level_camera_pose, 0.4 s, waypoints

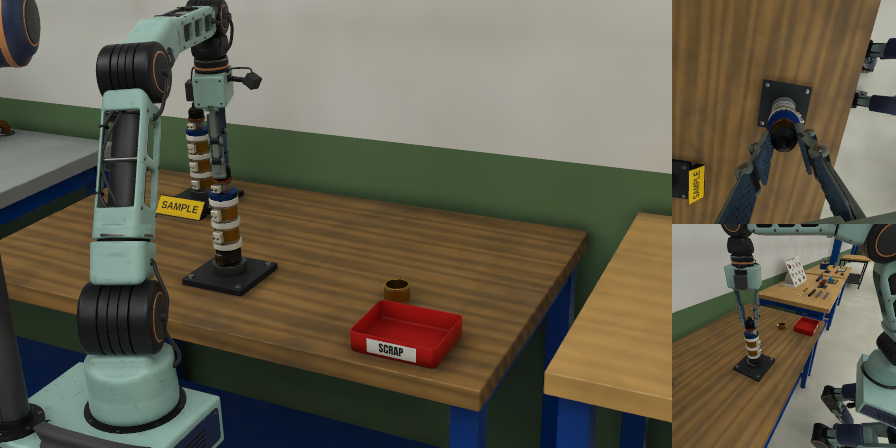R -246 577 1737, 0 100 0, -5 0 -100, 33. Base. Camera 818, -2 38 93, 100 4 0
R439644684500600500495500400033 B500500500

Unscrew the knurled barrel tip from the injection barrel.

R439644684500600500576500435027
